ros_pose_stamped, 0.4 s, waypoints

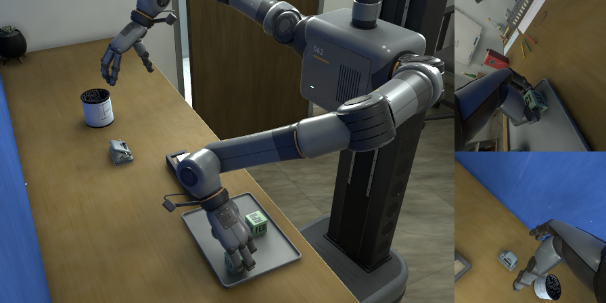R 543 -361 261, 0 0 -100, 100 0 0, 96, tips 17 -13 122, 29 106 123, 6 107 125, -18 107 121. L 575 179 34, -26 1 -97, -7 -100 1, 38, tips 17 -18 124, 26 -71 125, 6 -72 125, -13 -40 66. Base. Camera 1001 771 836, -46 -68 -57, -82 57 -1
right_pose: {position: {x: 0.5432, y: -0.3610, z: 0.2613}, orientation: {x: -0.707, y: -0.707, z: 0.000, w: 0.000}}
right_gripper: {position: 0.0960}
right_thumb: {thumb_x: 0.0168, thumb_y: -0.0127, thumb_z: 0.1219}
right_index: {index_x: 0.0291, index_y: 0.1060, index_z: 0.1235}
right_middle: {middle_x: 0.0056, middle_y: 0.1070, middle_z: 0.1246}
right_ring: {ring_x: -0.0180, ring_y: 0.1068, ring_z: 0.1211}
left_pose: {position: {x: 0.5745, y: 0.1794, z: 0.0340}, orientation: {x: 0.991, y: -0.037, z: -0.130, w: 0.001}}
left_gripper: {position: 0.0375}
left_thumb: {thumb_x: 0.0166, thumb_y: -0.0177, thumb_z: 0.1236}
left_index: {index_x: 0.0257, index_y: -0.0713, index_z: 0.1251}
left_middle: {middle_x: 0.0056, middle_y: -0.0722, middle_z: 0.1246}
left_ring: {ring_x: -0.0131, ring_y: -0.0404, ring_z: 0.0663}
base: {forward: 0.0000, left: 0.0000, turn_left: 0.000}

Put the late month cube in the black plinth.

right_pose: {position: {x: 0.5434, y: -0.3610, z: 0.2613}, orientation: {x: -0.707, y: -0.707, z: 0.000, w: 0.000}}
left_pose: {position: {x: 0.5701, y: 0.1610, z: 0.0489}, orientation: {x: 0.989, y: -0.071, z: -0.127, w: -0.006}}
left_gripper: {position: 0.0198}
left_thumb: {thumb_x: 0.0194, thumb_y: -0.0439, thumb_z: 0.1175}
left_index: {index_x: 0.0247, index_y: -0.0581, index_z: 0.1218}
left_middle: {middle_x: 0.0056, middle_y: -0.0584, middle_z: 0.1204}
left_ring: {ring_x: -0.0132, ring_y: -0.0404, ring_z: 0.0611}
base: {forward: -0.0001, left: 0.0000, turn_left: 0.000}
